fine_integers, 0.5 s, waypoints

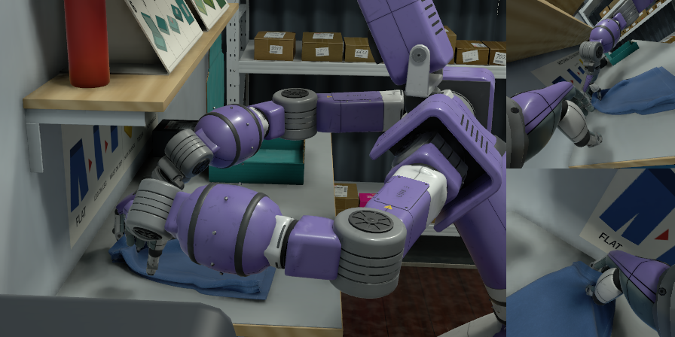R 632 171 15, 0 0 -100, 99 11 0, 0, tips 16 48 120, 30 56 123, 4 60 123, -13 59 122. L 512 368 108, 24 -28 -93, -47 80 -36, 45, tips 15 -17 125, 21 -77 126, 4 -77 126, -13 -77 122. Base. Camera 10 1414 655, 28 -90 -33, -95 -30 1
63194,17089,1516,-20963,-23370,-24,0,1649,4802,11957,3019,5607,12321,438,5967,12320,-1260,5934,12180,51195,36770,10847,-7900,28313,-5047,4524,1487,-1662,12460,2143,-7679,12570,368,-7692,12572,-1258,-7740,12165,0,0,0

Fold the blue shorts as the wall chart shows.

63286,17060,1187,-20990,-23439,37,13,2066,7876,10067,2019,3626,11420,419,4854,11964,-1265,5521,12196,51235,36783,10800,-7905,28320,-5051,4537,1496,-1637,12461,2137,-7629,12569,373,-7634,12565,-1253,-7699,12168,-15,-20,1
